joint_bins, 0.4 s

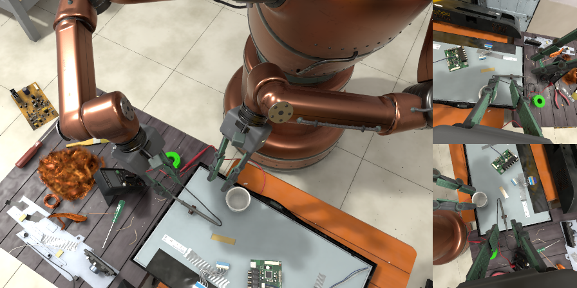R joints -34 69 44 110 -83 71 -52, 421 -521 172, 26 26 -93, 70 -71 -1, 34. L joints 92 -8 -64 84 -142 80 48, 440 -398 179, 33 -47 -82, -82 -57 0, 30. Torso joints 101. Camera 766 -481 1020, -44 10 -89, 26 97 -2

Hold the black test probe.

128 117 141 134 127 133 124 63 139 128 126 133 127 134 135 56 99
